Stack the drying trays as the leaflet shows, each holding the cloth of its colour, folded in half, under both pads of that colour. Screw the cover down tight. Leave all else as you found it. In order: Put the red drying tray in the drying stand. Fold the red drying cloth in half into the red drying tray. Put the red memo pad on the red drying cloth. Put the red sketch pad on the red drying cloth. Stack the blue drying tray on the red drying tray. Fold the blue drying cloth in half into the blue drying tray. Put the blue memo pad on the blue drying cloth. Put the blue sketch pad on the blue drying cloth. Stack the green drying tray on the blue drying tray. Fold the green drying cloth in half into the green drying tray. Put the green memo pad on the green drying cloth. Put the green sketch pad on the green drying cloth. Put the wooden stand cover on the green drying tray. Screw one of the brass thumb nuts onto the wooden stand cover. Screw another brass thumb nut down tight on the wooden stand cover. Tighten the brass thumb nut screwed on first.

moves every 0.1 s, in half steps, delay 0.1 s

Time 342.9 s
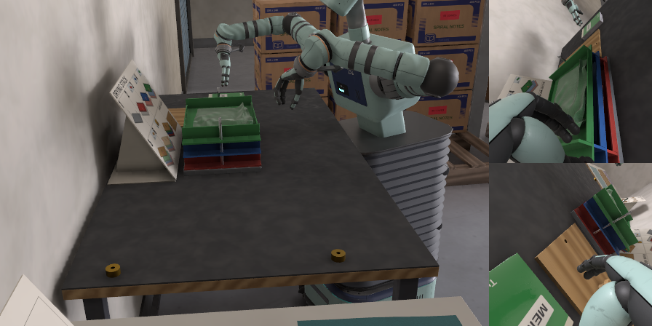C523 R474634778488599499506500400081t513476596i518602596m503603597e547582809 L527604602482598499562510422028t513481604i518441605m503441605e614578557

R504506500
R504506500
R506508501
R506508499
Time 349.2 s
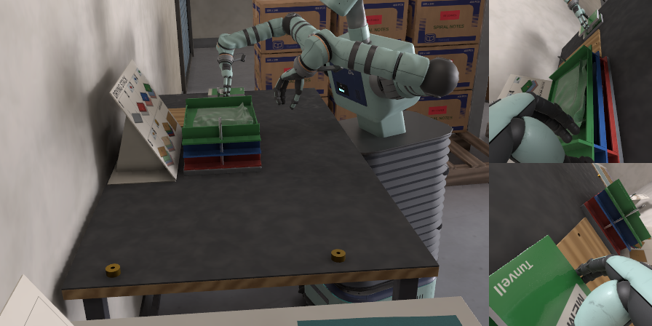C523 R476644779488599499505500400081t513487602i518595601m504595602e547582809 L526604602482598499562510422028t513481604i518441605m503441605e614578557

hold
R502492496
R503486494
R501478492
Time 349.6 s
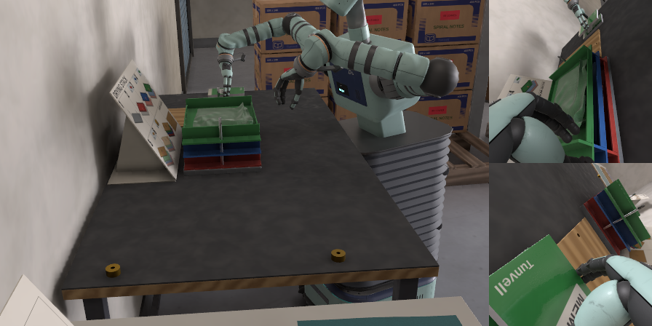C523 R476643778488599499505500400081t513487602i518595601m504595602e547582809 L526604602482598499562510422028t513481604i518441605m503441605e614578557

R501470490
R502464486
R500458482t498517503i500482505e498502500
R501454478
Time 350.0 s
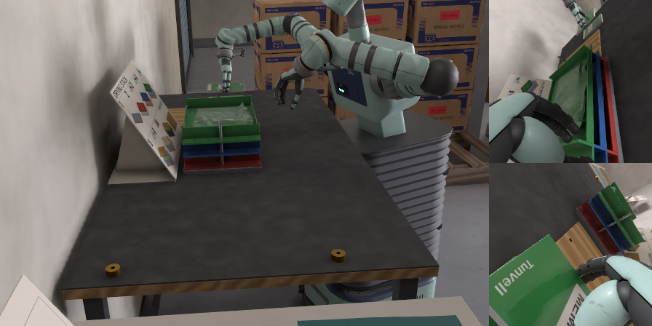C523 R475636775488599499505500400081t513487602i518595601m504595602e547582809 L526604602482598499562510422028t513481604i518441605m503441605e614578557

R501452476
R502454470
R501454462
R501454456
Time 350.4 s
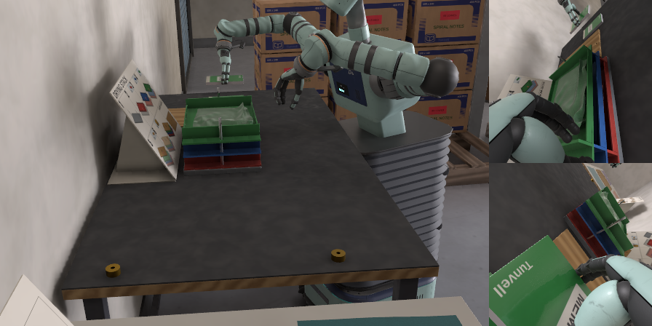C523 R475626768488599499505500400081t513487602i518594601m504595602e547581809 L526604602482598499562510422028t513481604i518441605m503441605e613578557

R502454450
R502454446
R503454444
R503456444
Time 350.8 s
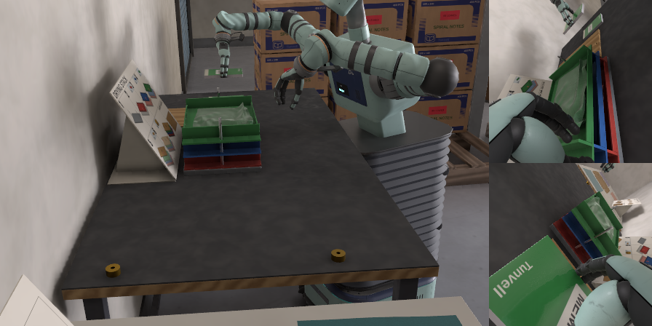C523 R475617757488599500505500400081t512487602i518594601m504595602e543579807 L526604602482598499562510422028t513481604i518441605m503441605e614578557

R503456442
R503458440
R503462438
R504466436
